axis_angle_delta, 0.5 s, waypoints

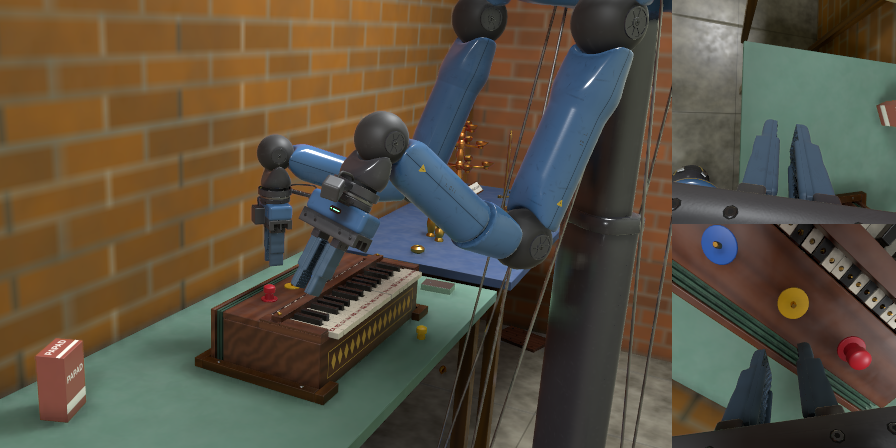R 509 -222 184, 0 0 -100, -6 100 0, 26. L 576 305 322, 46 8 -88, 58 -78 23, 15. Base. Camera 832 1236 677, -29 -92 -27, -96 29 4

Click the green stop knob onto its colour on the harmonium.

right position: -5.9 -17.7 -2.9; rotation: -0.06 0.00 -1.00 4.1; gripper: 3.8
left position: 0.0 0.0 0.0
base: 0.0 0.0 0.0
